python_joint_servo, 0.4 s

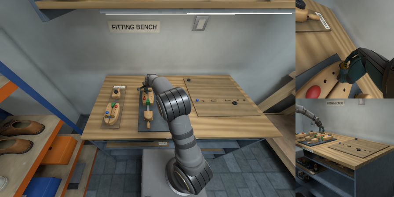R joints -33 33 -20 90 20 23 -12, 581 178 57, -1 -1 -100, 96 27 -2, 12, tips 14 22 90, 14 56 92, 6 37 57. Torso joints 474. Base. Head 0 49. Camera 17 159 623, 65 0 -76, 0 -100 0
arm.servo_j([-0.582, 0.571, -0.348, 1.577, 0.350, 0.408, -0.206])
arm.gripper.move(0.012)
arm.move_thumb(0.014, 0.022, 0.090)
arm.move_index(0.014, 0.056, 0.092)
arm.move_middle(0.006, 0.037, 0.057)
torso.move(0.474)
base.move(0.000, 0.000, 0.000)
head.move(0.001, 0.862)

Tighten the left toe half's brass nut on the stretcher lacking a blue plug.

arm.servo_j([-0.018, 0.710, 0.221, 1.323, 0.517, 0.759, -1.211])
arm.move_index(0.015, 0.056, 0.092)
arm.move_middle(0.006, 0.037, 0.061)
